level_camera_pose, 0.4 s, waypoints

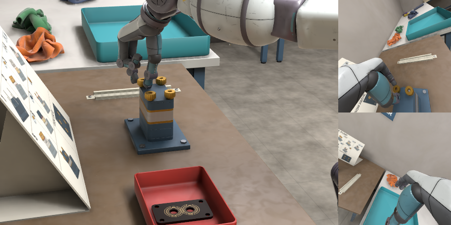R 57 140 1794, 0 100 0, -99 0 -13, 119, tips 21 -14 152, 30 130 154, 6 130 155. L -62 452 1224, 1 100 -1, 73 -1 -68, 12, tips 21 -34 153, 23 -79 155, 9 -54 93. Camera 585, 0 40 92, 100 -1 0
R514535699500600500401500487119t500500500i500500500m500500500 L485613556501600499573499432012t500500500i500500500m500500500

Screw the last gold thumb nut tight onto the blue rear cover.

L485613555500600500595500467000t501495499i501507498m500500499
